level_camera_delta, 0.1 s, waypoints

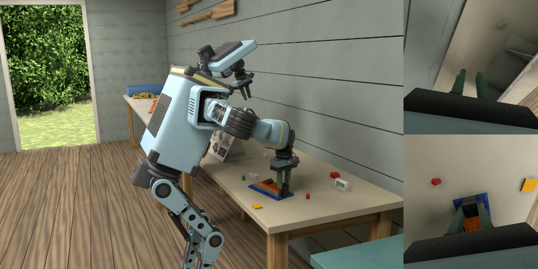R 320 561 1389, 0 100 0, -85 0 -53, 30. L 267 288 2145, 30 95 10, -80 30 -52, 24. Base. Camera 615, -1 23 97, 100 4 0

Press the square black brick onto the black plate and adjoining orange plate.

R500510499500499500470 L500500500 B500500500
